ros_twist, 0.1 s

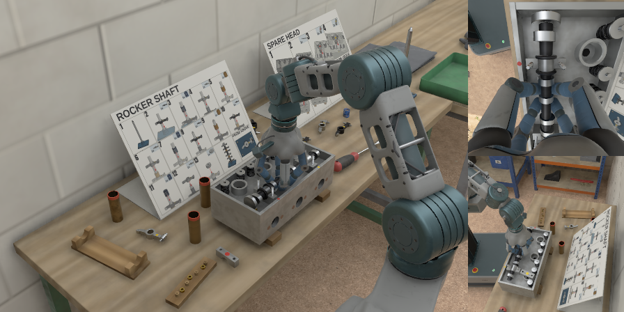R 419 -397 114, 0 0 -100, 52 -86 0, 23, tips 0 -21 156, 21 0 156, 0 21 156, -20 0 156. Base. Camera 34 570 908, 39 -72 -57, -89 -46 -1

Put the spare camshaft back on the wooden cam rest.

twist: {linear: {x: 0.000, y: -0.001, z: 0.067}, angular: {x: 0.00, y: 0.00, z: 0.00}}
gripper: {position: 0.008}
thumb: {thumb_x: 0.000, thumb_y: 0.000, thumb_z: 0.000}
index: {index_x: 0.000, index_y: 0.000, index_z: 0.000}
middle: {middle_x: 0.000, middle_y: 0.000, middle_z: 0.000}
ring: {ring_x: 0.000, ring_y: 0.000, ring_z: 0.000}
cmd_vel: {linear: {x: 0.000, y: 0.000}, angular: {z: 0.00}}
